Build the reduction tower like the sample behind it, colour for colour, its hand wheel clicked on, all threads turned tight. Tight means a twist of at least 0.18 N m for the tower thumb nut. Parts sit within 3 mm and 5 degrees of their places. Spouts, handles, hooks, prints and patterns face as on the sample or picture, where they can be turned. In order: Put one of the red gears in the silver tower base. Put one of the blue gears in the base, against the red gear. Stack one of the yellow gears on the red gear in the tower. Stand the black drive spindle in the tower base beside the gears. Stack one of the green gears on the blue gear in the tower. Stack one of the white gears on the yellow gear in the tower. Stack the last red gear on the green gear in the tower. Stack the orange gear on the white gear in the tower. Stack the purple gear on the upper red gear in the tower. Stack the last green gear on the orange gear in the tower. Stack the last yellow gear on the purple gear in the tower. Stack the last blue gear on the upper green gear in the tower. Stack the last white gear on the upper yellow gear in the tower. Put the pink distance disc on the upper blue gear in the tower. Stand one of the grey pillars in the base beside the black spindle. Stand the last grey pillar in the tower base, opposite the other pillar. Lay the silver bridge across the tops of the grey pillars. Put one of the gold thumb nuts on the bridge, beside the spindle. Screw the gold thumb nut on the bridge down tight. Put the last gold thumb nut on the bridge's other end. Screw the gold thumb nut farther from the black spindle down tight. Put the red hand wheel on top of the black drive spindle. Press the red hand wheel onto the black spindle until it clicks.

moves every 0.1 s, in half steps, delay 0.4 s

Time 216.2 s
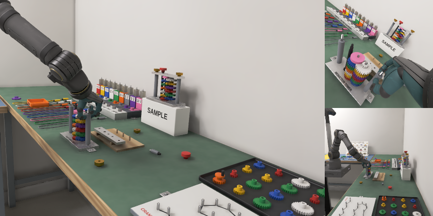C513 R446559459483596521567496574005t516525590i516549592m506537553e370478435

Rt500500501i500499500
R500496500t500499500i500501500
R500492500t500498500i500502500
R500482500t500497499i500502499
R500468500t500497500i500503500
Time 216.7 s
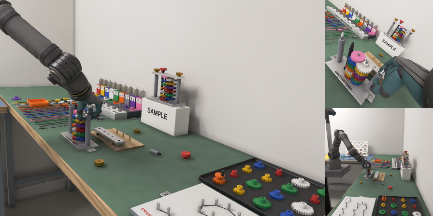C513 R445560459483596521567496574005t516525591i515549592m506537553e370478435

R502448501t499495500i499508500m500499503
R504434502t499499500i499505500m500500505
R512442506499502502500t498495500i499508500m500500505
R523460517498504504500t498493500i499509500m500500505
